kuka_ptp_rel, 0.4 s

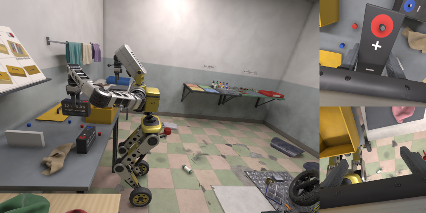R joints 169 76 -126 123 -51 115 -130, 254 -320 1082, 0 0 -100, 0 -100 0, 110. L joints 114 51 -89 99 -72 107 -132, 426 243 1031, 0 0 -100, 3 100 0, 51. Torso joints 318. Base. Camera 70 1156 1400, -17 -92 -35, -98 13 13

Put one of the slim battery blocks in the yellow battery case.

R: PTP_REL {A1 0.00, A2 -0.14, A3 0.02, A4 -0.09, A5 0.08, A6 -0.02, A7 0.00}
L: PTP_REL {A1 2.44, A2 -5.41, A3 1.51, A4 6.37, A5 5.69, A6 -1.65, A7 12.60}
L: GRIP(40.8)
